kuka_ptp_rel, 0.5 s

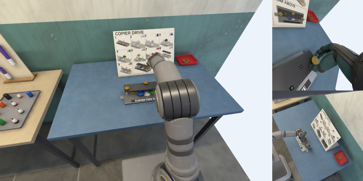R joints -20 21 -28 94 -30 57 83, 515 -119 76, -1 0 -100, 27 -96 -1, 31, tips 13 18 104, 20 61 105, 5 60 105. Torso joints 441. Base. Head -9 47. Camera 19 146 573, 68 -11 -73, -16 -99 0

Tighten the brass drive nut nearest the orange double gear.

PTP_REL {A1 31.49, A2 -7.01, A3 22.39, A4 7.03, A5 37.18, A6 -20.52, A7 -80.92}
GRIP(31.5)
